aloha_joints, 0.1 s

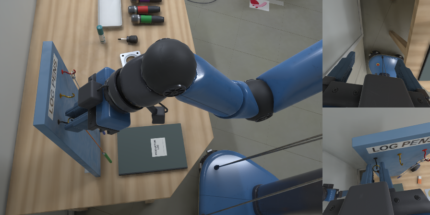R joints -22 37 103 -7 -93 6, 686 -2 1263, 72 15 -68, 21 -98 0, 17. L joints 5 28 76 0 -104 -5, 597 261 982, 0 0 -100, 0 -100 0, 94. Torso joints 803. Camera 534 151 1683, -1 -43 -90, -99 -9 6
[0.086, 0.486, 1.332, 0.000, -1.818, -0.087, 1.00, -0.383, 0.639, 1.798, -0.126, -1.621, 0.112, 0.18, 0.803]

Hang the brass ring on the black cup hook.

[0.086, 0.485, 1.334, 0.000, -1.819, -0.086, 1.00, -0.388, 0.557, 1.852, -0.144, -1.472, 0.120, 0.14, 0.803]
